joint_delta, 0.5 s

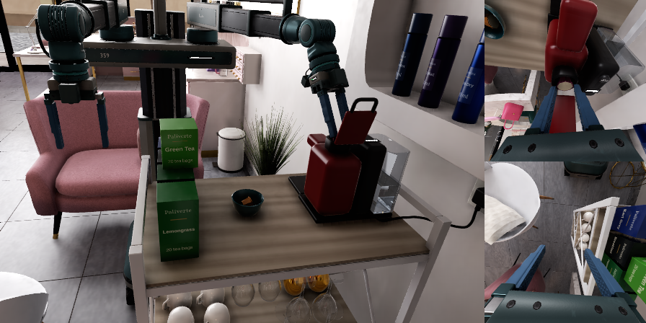R joints 0 145 197 0 -90 0, 794 -169 175, 0 0 -100, 0 100 0, 80. L joints 16 176 140 0 -56 0, 870 402 216, 54 15 -83, -28 96 -1, 35. Torso joints 905. Camera 1503 14 469, -87 22 -44, 21 98 6

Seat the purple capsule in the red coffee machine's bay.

L499502502498488501515
